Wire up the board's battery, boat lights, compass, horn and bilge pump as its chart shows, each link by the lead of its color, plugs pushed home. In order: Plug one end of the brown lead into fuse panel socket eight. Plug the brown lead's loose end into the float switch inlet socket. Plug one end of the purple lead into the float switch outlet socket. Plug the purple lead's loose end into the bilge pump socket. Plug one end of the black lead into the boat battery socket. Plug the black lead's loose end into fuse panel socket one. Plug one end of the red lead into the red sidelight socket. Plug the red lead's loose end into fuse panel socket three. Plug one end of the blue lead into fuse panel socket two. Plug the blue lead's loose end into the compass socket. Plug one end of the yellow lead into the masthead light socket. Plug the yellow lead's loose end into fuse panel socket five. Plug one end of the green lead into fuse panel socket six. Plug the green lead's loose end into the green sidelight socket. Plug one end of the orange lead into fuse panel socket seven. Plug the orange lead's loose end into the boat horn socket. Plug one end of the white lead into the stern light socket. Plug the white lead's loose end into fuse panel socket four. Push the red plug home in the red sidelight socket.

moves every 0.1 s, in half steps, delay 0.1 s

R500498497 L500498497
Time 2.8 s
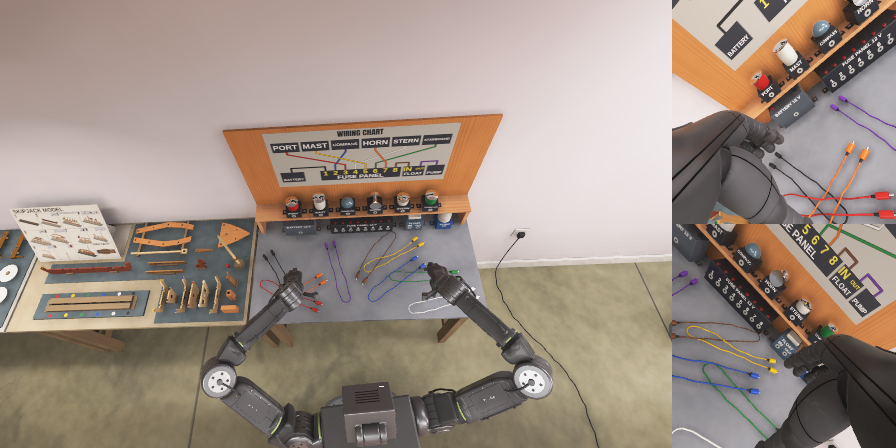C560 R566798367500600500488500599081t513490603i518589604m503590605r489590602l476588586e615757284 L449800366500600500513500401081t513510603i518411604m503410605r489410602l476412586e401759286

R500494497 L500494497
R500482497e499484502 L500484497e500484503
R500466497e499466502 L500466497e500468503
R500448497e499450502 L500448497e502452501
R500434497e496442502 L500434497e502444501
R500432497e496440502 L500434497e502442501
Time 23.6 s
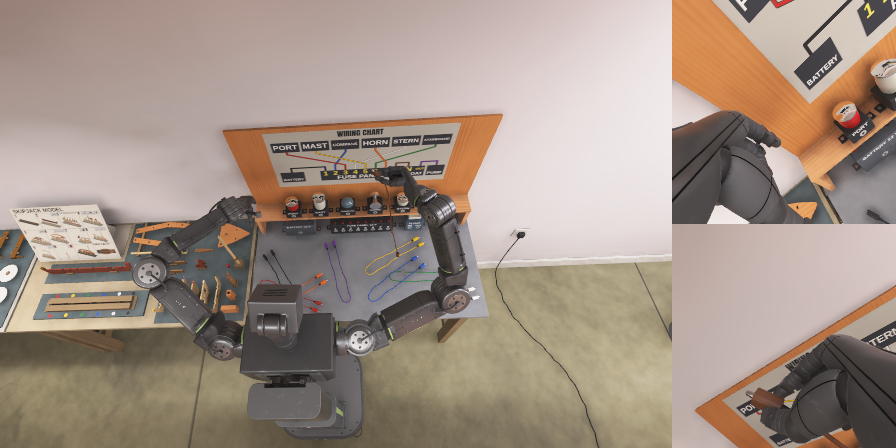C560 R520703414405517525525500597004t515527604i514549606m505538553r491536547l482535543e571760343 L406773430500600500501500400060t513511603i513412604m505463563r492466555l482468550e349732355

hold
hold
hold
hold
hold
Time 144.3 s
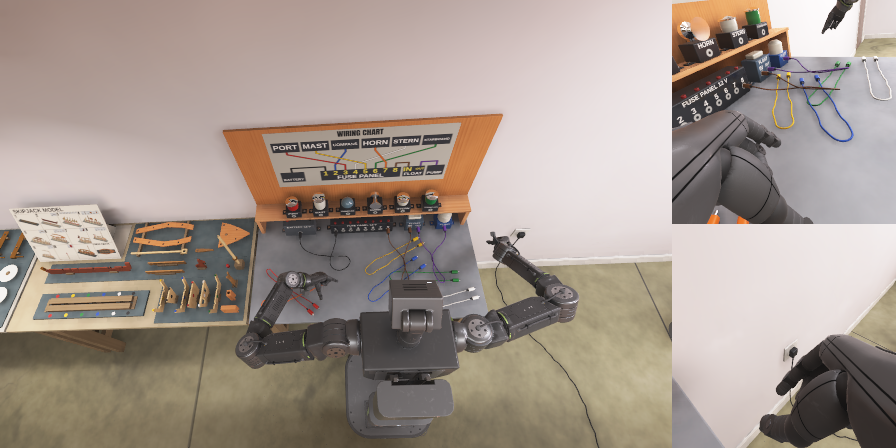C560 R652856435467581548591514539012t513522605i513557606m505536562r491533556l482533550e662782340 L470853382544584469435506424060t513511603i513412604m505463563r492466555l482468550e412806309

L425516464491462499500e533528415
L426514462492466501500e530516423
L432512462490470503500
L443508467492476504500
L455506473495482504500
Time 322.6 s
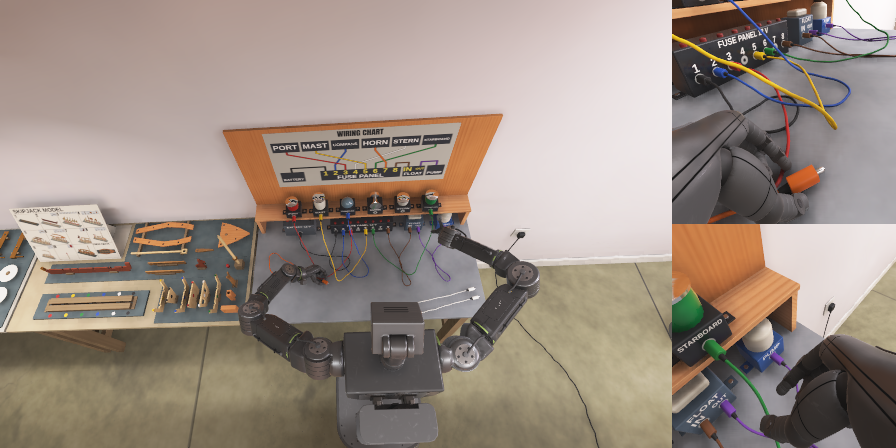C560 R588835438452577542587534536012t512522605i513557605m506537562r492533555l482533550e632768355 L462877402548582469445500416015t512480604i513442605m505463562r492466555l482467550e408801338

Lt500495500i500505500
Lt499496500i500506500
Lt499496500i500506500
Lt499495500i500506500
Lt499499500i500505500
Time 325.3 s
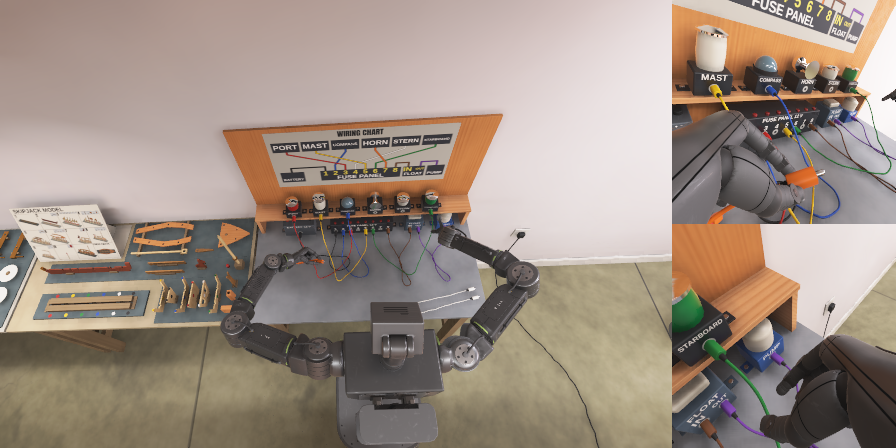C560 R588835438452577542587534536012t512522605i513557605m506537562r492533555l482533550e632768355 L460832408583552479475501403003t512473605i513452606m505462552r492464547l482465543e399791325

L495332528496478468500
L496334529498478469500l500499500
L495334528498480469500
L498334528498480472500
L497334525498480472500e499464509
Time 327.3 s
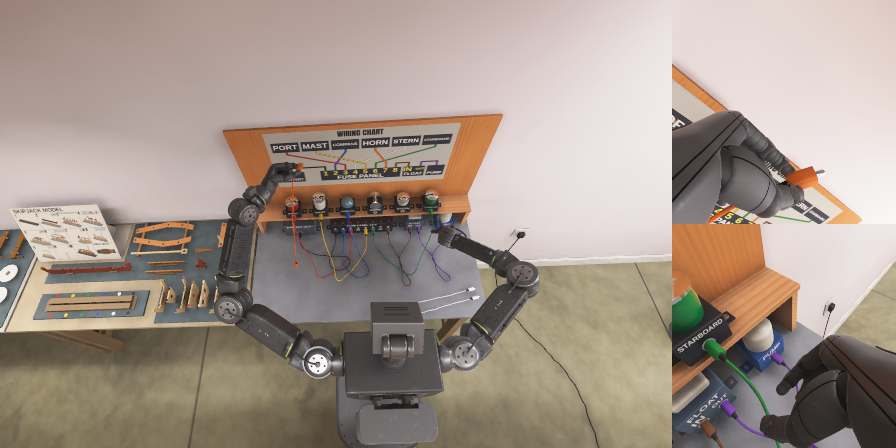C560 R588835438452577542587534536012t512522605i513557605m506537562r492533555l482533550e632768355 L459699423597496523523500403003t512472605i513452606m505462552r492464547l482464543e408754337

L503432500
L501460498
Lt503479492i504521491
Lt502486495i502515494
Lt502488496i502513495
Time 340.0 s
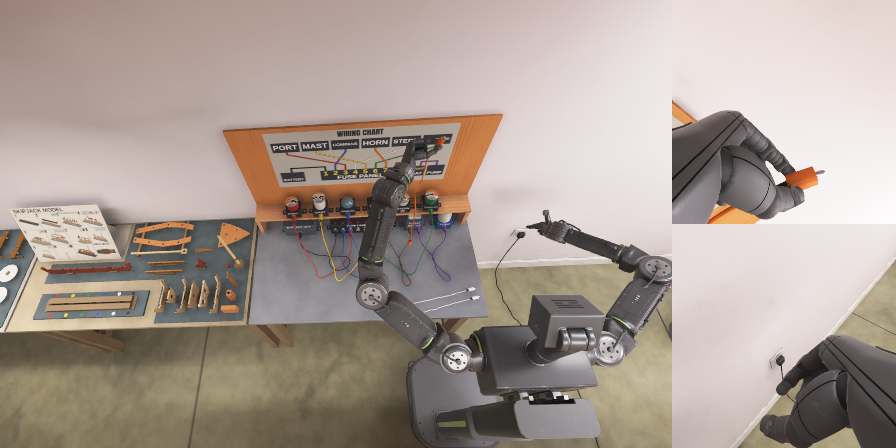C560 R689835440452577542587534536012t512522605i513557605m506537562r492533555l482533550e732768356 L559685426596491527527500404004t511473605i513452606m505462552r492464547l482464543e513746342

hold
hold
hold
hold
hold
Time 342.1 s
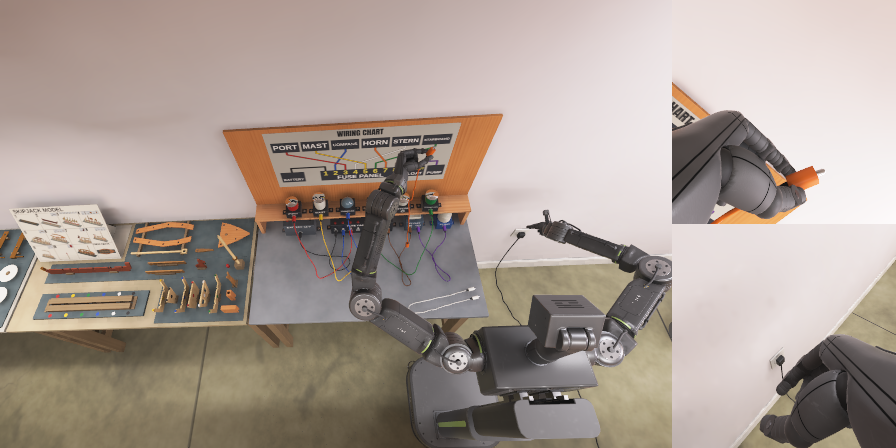C560 R689835440452577542587534536012t512522605i513557605m506537562r492533555l482533550e732768356 L551690419594496535535499406004t512474605i513453606m505462552r492464547l482464543e506750334

L426610431494478515500t503480493i504520491
L432630437494480513500t503478492i502521489
L444658448495484511500t506476491i501523488
L453674459495488511500t507475490i504523488
L457662477493490510500
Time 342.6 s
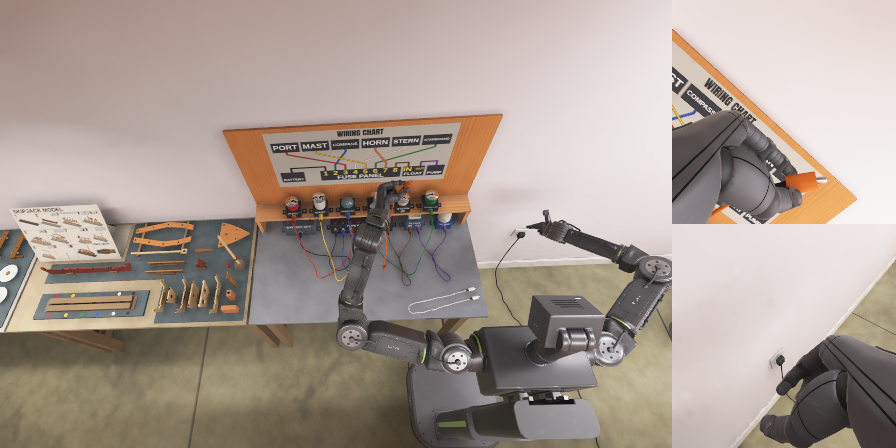C560 R688835440452577542587534536012t512522605i513557605m506537562r492533555l482533550e732768356 L537712408587505548548500413003t509473605i515454606m505462552r492464547l482464543e496765316

L453640497492490511500t508475490
L446626514488488514500
L439624523487486515500
Re499498502 L433630529486486517500e500524476
L428634530486484517500
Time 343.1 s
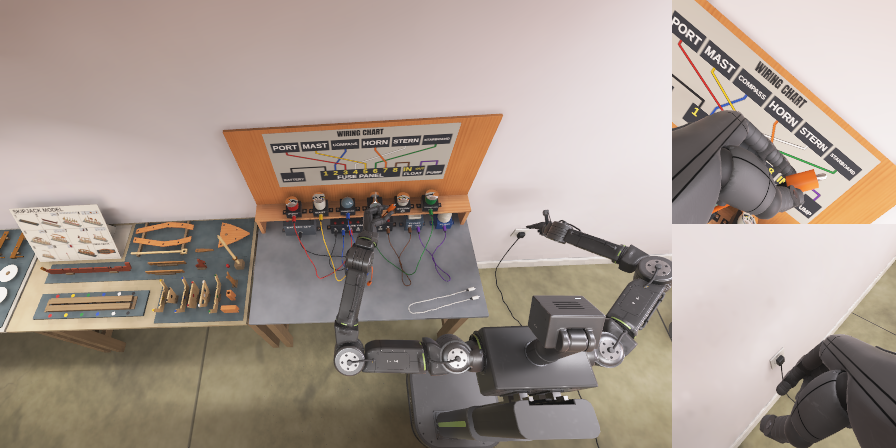C560 R688835440452577542587534536012t512522605i513557605m506537562r492533555l482533550e732768356 L526741408582515555555499417003t511474605i514454605m505462552r492464547l482464543e494776301

L426638531486484520500
L424638532486484520500
L425640533485484518500
L426640531486482517500
L435644533485480518500
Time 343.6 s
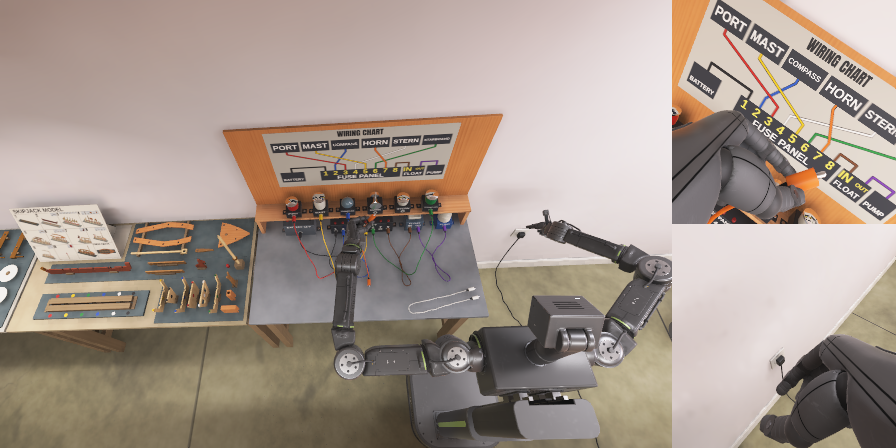C560 R688835440452577542587534536012t512522605i513557605m506537562r492533555l482533550e732768356 L511769415574529561564499423003t511474605i514454605m505462552r492464547l482464543e494779298

L448646532483478520500
L475650532481476521500
L506652529476474520500
L539650528473470520500
L562644529473468520500
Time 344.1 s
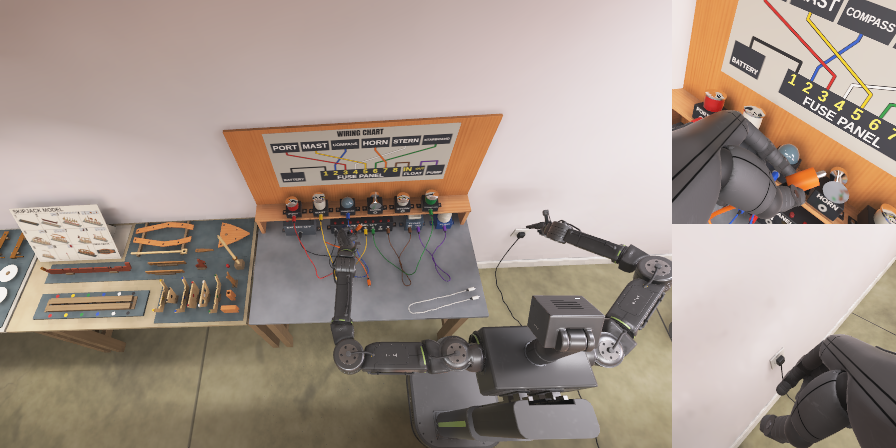C560 R688835440452577542587534536012t512522605i513557605m506537562r492533555l482533550e732768356 L502799422560546566574499433003t512474605i514454605m505462552r492464547l482464543e494779302

L574636530475464519500e506498592
Re498500503 L579634534474460516500i504522489e516496616
L581632538472456512500e529500643
L580632542470450508500e546506660
L579632548467446506500e567524672
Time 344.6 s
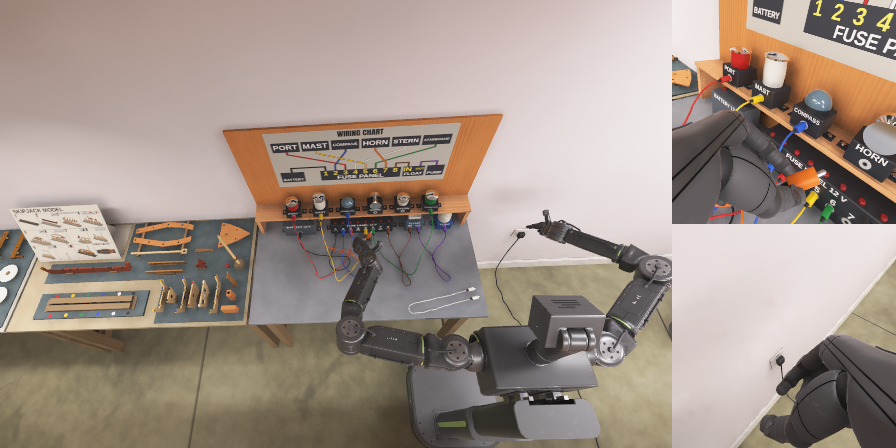C560 R688835440452577542587534535012t512522605i513557605m506537562r492533555l482533550e732768356 L514829428538565566588496453003t512474605i514454606m505462552r492464547l482464543e496779319

L579634551466442503500e589544676
L577636554464442502500
L571634560467446501500
L554622565474460499500
L536602570483474500500
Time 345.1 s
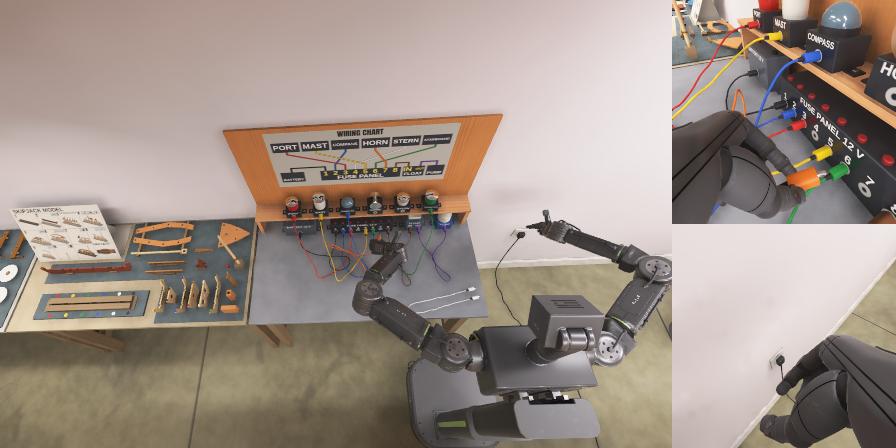C560 R688835440452577542587534536012t512522605i513557605m506537562r492533555l482533550e732768356 L527856439513579560599492489003t512474605i514454606m505462552r492464547l482464543e512786351

L520574565491486499500
L510546556
L505522538
hold
hold
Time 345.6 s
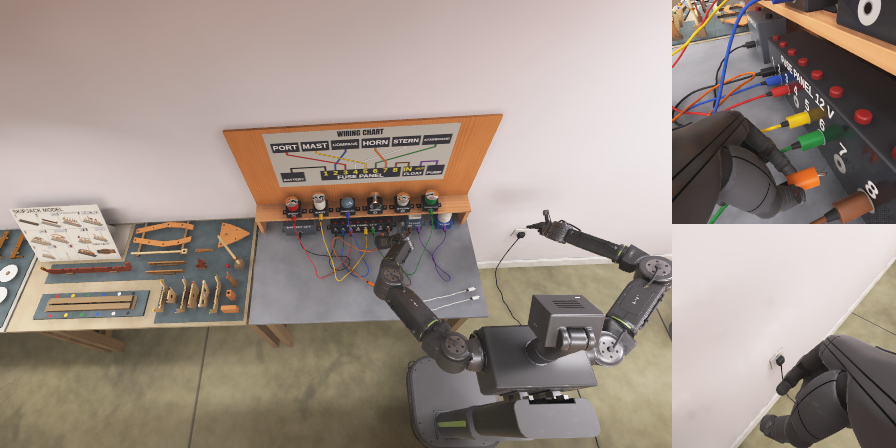C560 R689835440452577542587534536012t512522605i513557605m506537562r492533555l482533550e732768356 L532871451506584554600492501003t512474605i514454606m505462552r492464547l482464543e530797365

Lt505481494i502516493
Lt504487496i501511496
Lt504486496
L498500499500498500500t503487497i501511496
L494500501493492500500t502489497i501511496
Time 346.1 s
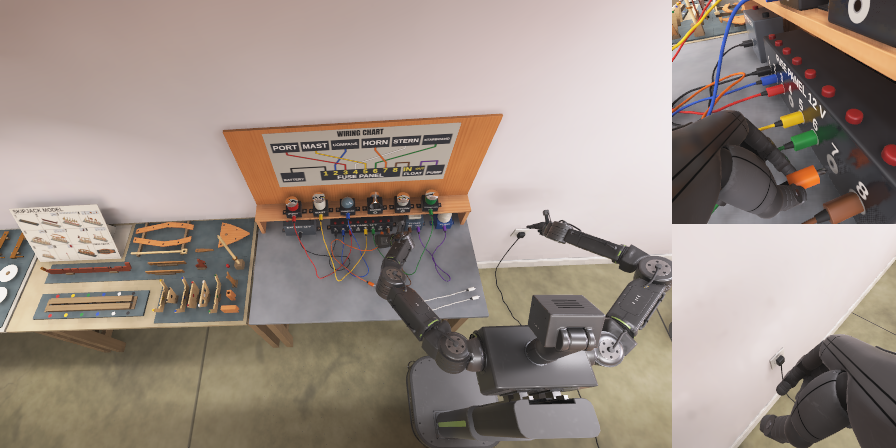C560 R689835440452577542587534536012t512522605i513557605m506537562r492533555l482533550e732768356 L532871452506584555600491501004t514474605i514452606m505462552r492464547l482464543e531798365

L490502503486486500500i501510496m500500501
L493500507486488500500t501490497i501509497r500500501l500501501
L496500509490492500500m500501502
L499498509t500491497
L499498509t501492498r500500501l501500501
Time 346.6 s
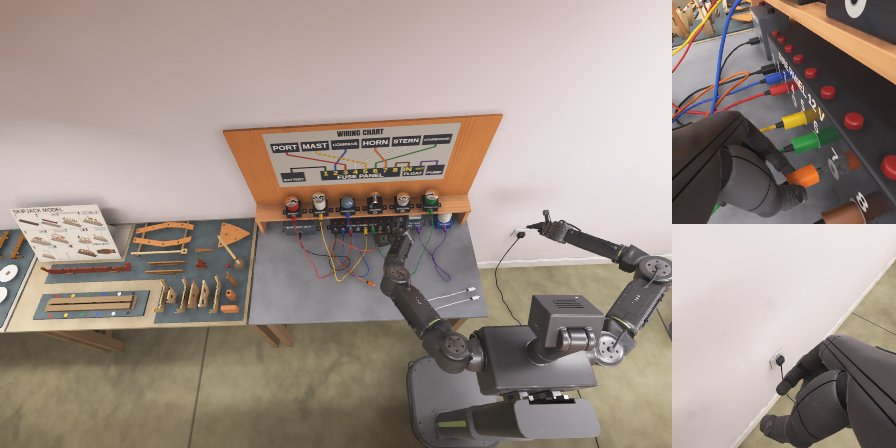C560 R689835440452577542587534536012t512522605i513557605m506537562r492533555l482533550e732768356 L531872453504587549599492508004t514473605i513451606m505462553r492464548l482465543e536799368

L500498510t501492498m500500501
L500498510
L500498507
hold
Lt503490497i502511496
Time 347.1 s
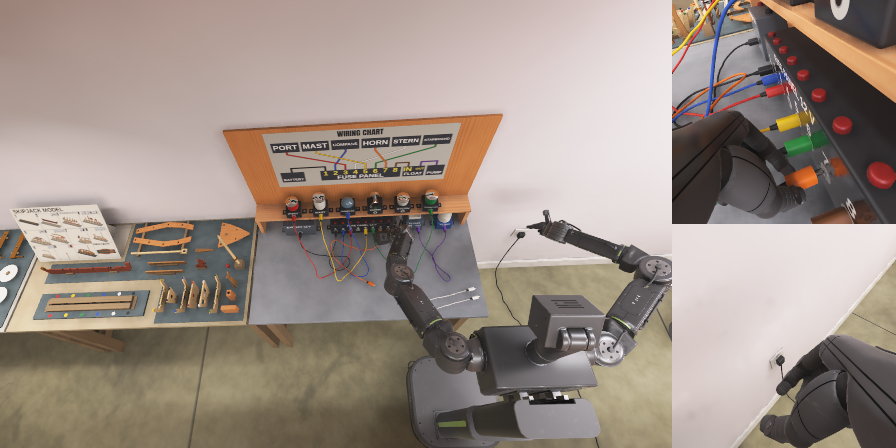C560 R689835440452577542587534536012t512522605i513557605m506537562r492533555l482533550e732768356 L531872455503588548599492509004t512474605i513452606m505463555r492464549l482465544e539800369

Lt503488497i502512496
Li502513495m500500499r500500499l500500499
Lt503486496i502514495m500499498
L500498500t504485496i503515494
L502498494r499499499e500492500
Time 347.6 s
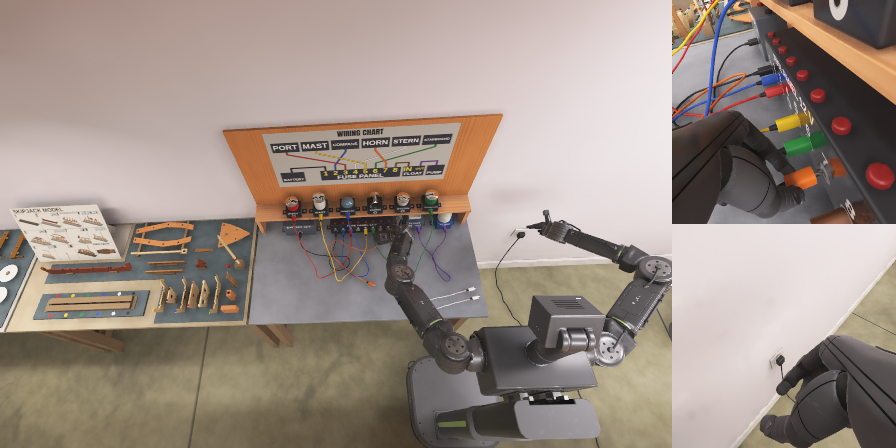C560 R689835440452577542587534536012t512522605i513557605m506537562r492533555l482533550e732768356 L531872455503588548599492509003t511473605i513452606m505463554r492464548l482465544e539800369

L500498486
L501498481t503486496l500500499
L500498476
Lt502489497i500512496
Lt502493498i500508497r500501500l500500501
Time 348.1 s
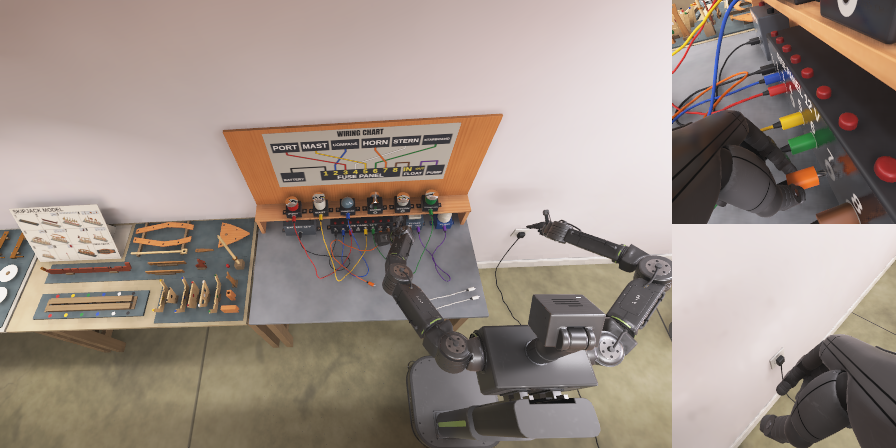C560 R689835440452577542587535535012t512522605i513557605m506537562r492533555l482533550e732768356 L531872453503587549599492509004t512473605i515452606m505462553r491464547l482465543e537798368

Lm500501501r500501501
Lt502492498m500501502r500501502l501500502
hold
hold
L502496501
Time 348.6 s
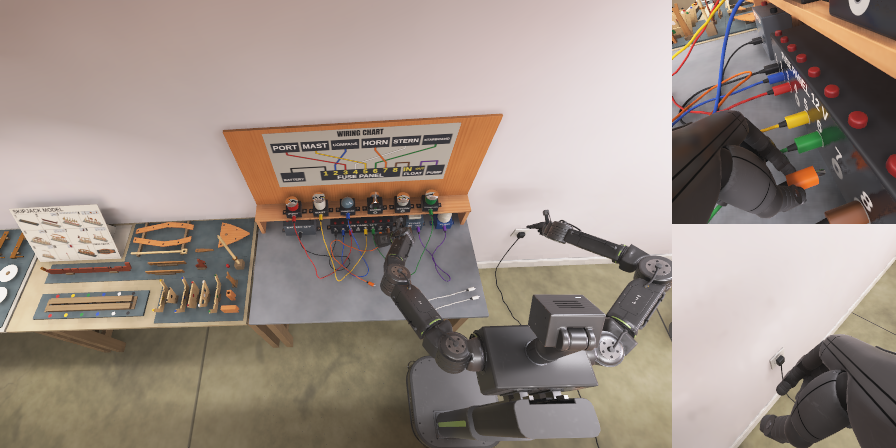C560 R689835440452577542587534536012t512522605i513557605m506537562r492533555l482533550e732768356 L531872452503587548599492509004t512474605i514452606m505463555r491465549l482465545e535798368

L504494508
L505494511
L504494512
L502496511
L499498512
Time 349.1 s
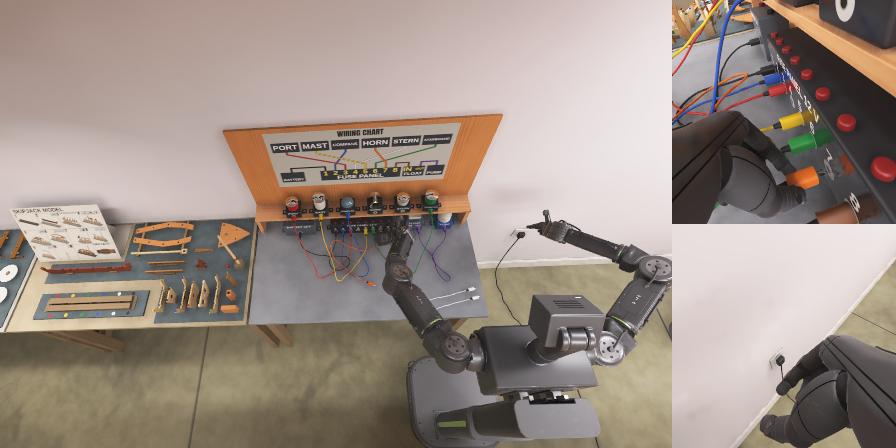C560 R689835440452577542587534536012t512522605i513557605m506537562r492533555l482533550e732768356 L531871454503587548599492509004t512474605i514452606m505463555r491465549l482465545e537798369

L500498507
hold
Lt502491498m500500501l500501501
Lt502490497i501510497l500501500
Lt503489497i502512496m500500499r500500499l500500499
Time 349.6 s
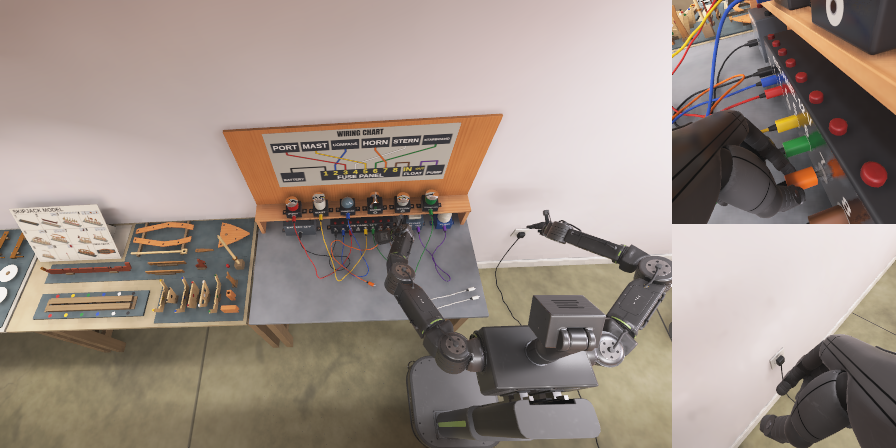C560 R689835440452577542587534536012t512522605i513557605m506537562r492533555l482533550e732768356 L531871455503587548599492509004t512473605i514451606m505463555r491465549l482466545e539799369

Lt503488497i502513496
Lt503487496i502515495m500500498r500499498
Lt503483494i502519492
L503500502t505474489i505527486
L509500504t505469485i505532481
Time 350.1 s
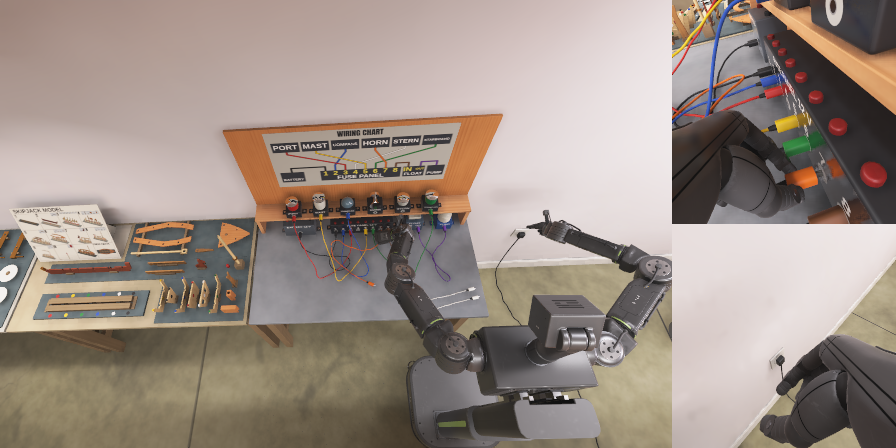C560 R689835440452577542587534536012t512522605i513557605m506537562r492533555l482533550e732768356 L531871455503587548599492509002t512472605i517452606m505463554r491464548l482466544e539799369

L516500509t505469485i503533480m500499499l500499499
L516500512t506469485i506532481
L514498512
L508498513
L501498513
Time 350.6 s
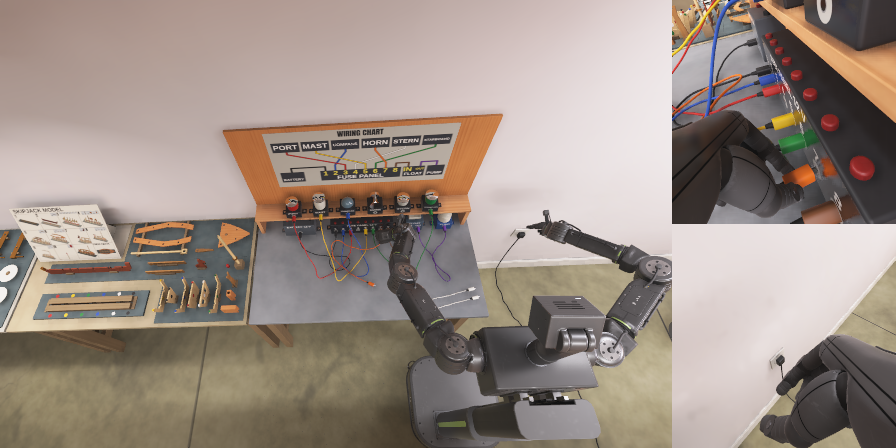C560 R688835440452577542587534536012t512522605i513557605m506537562r492533555l482533550e732768356 L532871456502588548599492509002t512471604i513451606m505462553r491464547l481465543e542800370

L495500514
L498500513
L501500513
L506500512
hold
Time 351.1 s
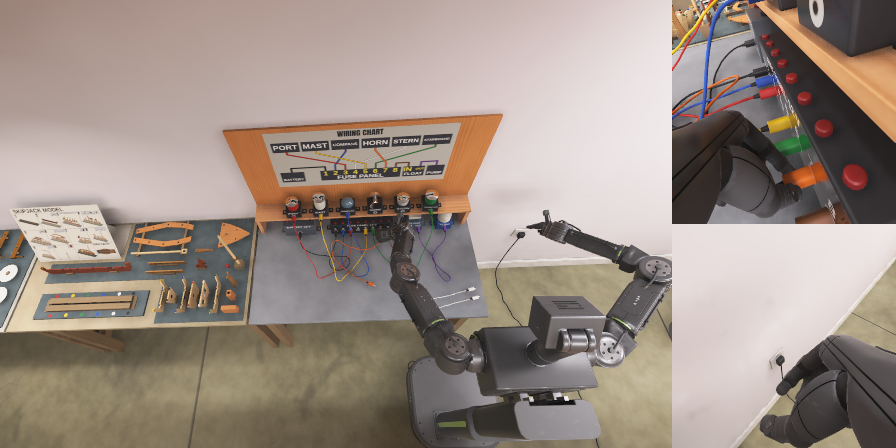C560 R689835440452577542587534536012t512522605i513557605m506537562r492533555l482533550e732768356 L532871458502588548599492509002t510471604i513451606m505462553r491464547l481465543e544800371

L508498506t508471486r500500499
hold
hold
L506498502t504485495i503518493
L504498498t500501500i500501500r500500501
Li500499500
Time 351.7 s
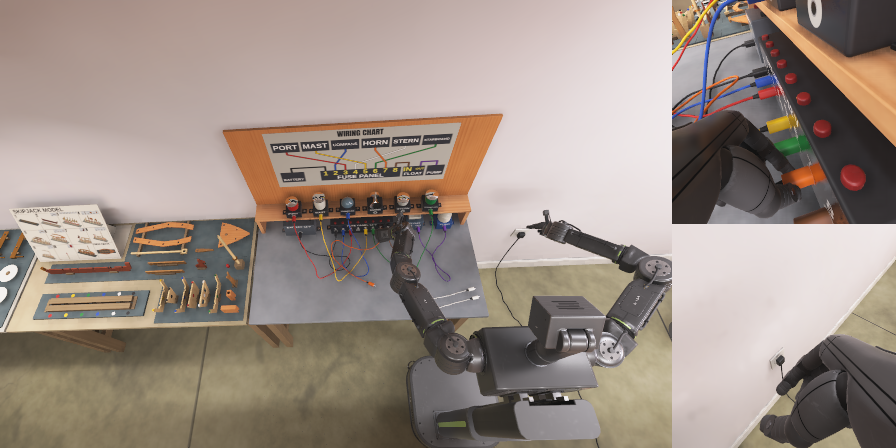C560 R688835440452577542587534536012t512522605i513557605m506537562r492533555l482533550e732768356 L532871458502588548599492509002t510471604i513450606m506462553r491464547l481465543e545801371

L503496495t500502500
L501482488t500503500i500500499
L498466474500502500500t500504500i500500499
L493450451500512500500t501507500i500495498m500502503r500501502l501502502e415450472
L486446426502526501500t502505500m500501503r500502503l500501502e382440446
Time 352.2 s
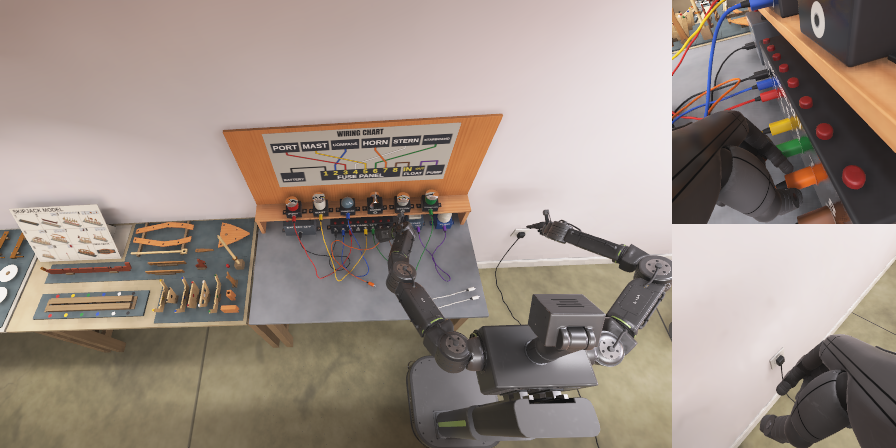C560 R689835440452577542587535535012t512522605i513557605m506537562r492533555l482533550e732768356 L532869457503587548599492508008t510474604i513447606m506462553r491464548l481465543e541798370

L476452412503548500500t502503500i500497499m500501506r500501502l500502505e363440420
L468466406503568500500t502500500r500501505l500500503e362450397
L465476407503584500500m500500505e372458383
L465480407504592501500m500500504l501500501e386466373
L465484407504594501500m500500502r500500502l500500501e403468370
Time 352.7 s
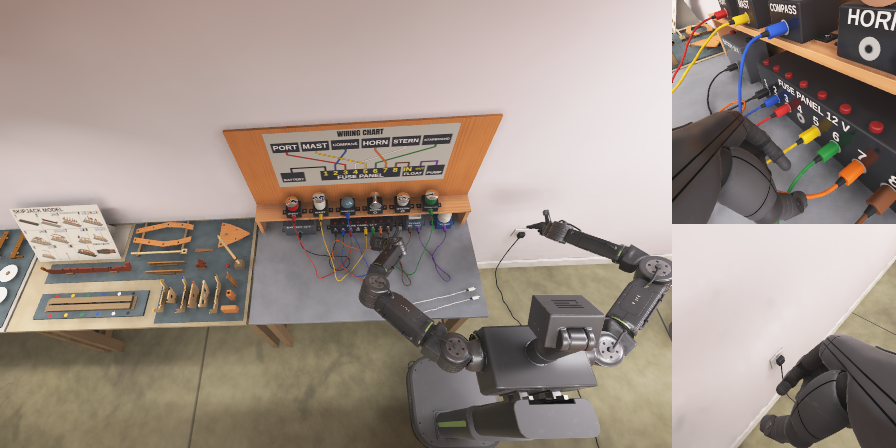C560 R689835440452577542587534536012t512522605i513557605m506537562r492533555l482533550e732768356 L527861441520587546595494471012t512478604i513443605m506464560r492466554l482466547e516788355

L465486407506594499500m500500502l500500501
L467490408506594499500l500500501
L469492412505592496500
L476494429505576496500
L483494448505556496500l501500501e487470474
